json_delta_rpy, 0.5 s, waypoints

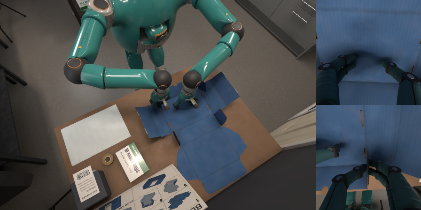R 489 -131 66, -4 0 -100, 0 -100 0, 0, tips 0 -10 144, 12 6 146, -12 4 145. L 533 -4 20, 5 1 -100, -1 -100 -1, 60, tips 0 39 146, 12 -38 147, -12 -38 147. Base. Camera 783 -288 808, -36 18 -92, 42 91 1

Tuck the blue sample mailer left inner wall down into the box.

{"right": {"position": {"x": 38.0, "y": -0.3, "z": -26.5}, "rotation": {"roll": 0.0, "pitch": 13.2, "yaw": 0.0}, "thumb": {"thumb_x": 0.0, "thumb_y": 11.7, "thumb_z": -5.2}, "index": {"index_x": 0.0, "index_y": -8.4, "index_z": -3.8}, "middle": {"middle_x": 0.0, "middle_y": -9.1, "middle_z": -4.1}}, "left": {"position": {"x": -0.1, "y": 0.1, "z": -21.7}, "rotation": {"roll": -0.6, "pitch": 0.0, "yaw": -0.2}, "grip": 0.51, "thumb": {"thumb_x": 0.0, "thumb_y": 5.3, "thumb_z": 0.9}, "index": {"index_x": 0.0, "index_y": 0.5, "index_z": 0.1}, "middle": {"middle_x": 0.0, "middle_y": 3.6, "middle_z": 2.5}}, "base": {"forward": 0.1, "left": 0.0, "turn_left": 0.0}}
